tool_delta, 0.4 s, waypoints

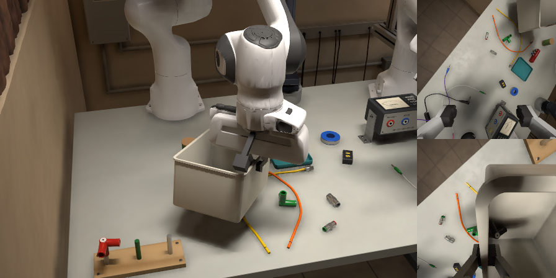R 91 589 808, 0 100 1, -92 0 40, 3. L 470 459 888, -43 90 -5, -71 -30 63, 80. Camera 759, -1 55 84, 100 1 0

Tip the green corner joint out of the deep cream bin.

R501502498501498500497 L500500500
